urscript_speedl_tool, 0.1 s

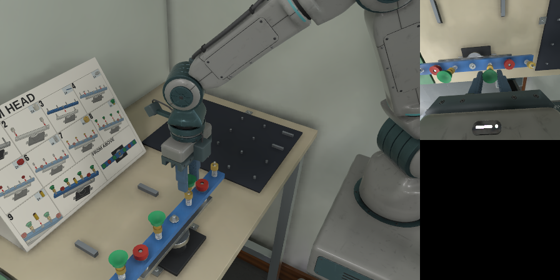R -33 576 620, 1 100 -1, 52 0 86, 31. Base. Camera 738, 1 60 80, 100 -2 0

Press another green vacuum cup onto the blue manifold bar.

speedl(in_tool([0.004, 0.003, 0.015, 0.00, 0.00, 0.00]), a=5)
rq_move(255)
set_base([0.000, 0.000, 0.00])
